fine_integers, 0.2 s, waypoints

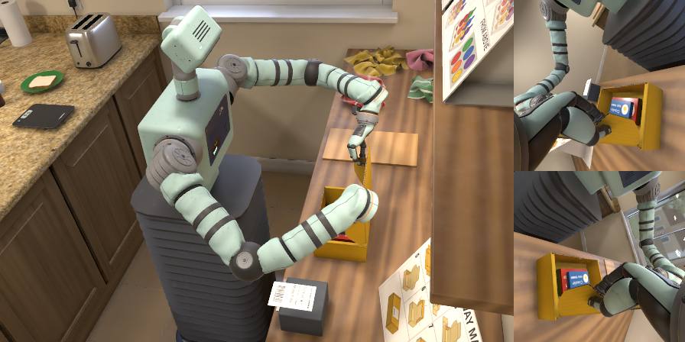R 488 -137 182, 23 22 -95, -55 83 6, 0, tips 14 32 103, 17 42 104, 3 43 104. L 482 105 181, 23 -20 -95, 50 86 -6, 0, tips 15 -33 103, 18 -42 104, 4 -43 104. Base. Camera 590 -1094 1162, -27 72 -64, 96 26 -11
48769,-13660,18219,-8114,27261,2111,0,1353,3223,10319,1699,4162,10413,335,4268,10440,48185,10509,18100,7319,27572,-2010,0,1487,-3268,10279,1808,-4221,10428,396,-4303,10400,0,0,0

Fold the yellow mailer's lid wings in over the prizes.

48648,-13265,18165,-6748,27900,2460,0,1495,5694,9122,1607,2582,9561,384,3740,10175,48083,10095,18051,5932,28096,-2321,0,1490,-5463,9182,1608,-2618,9526,429,-3729,9988,-29,12,0
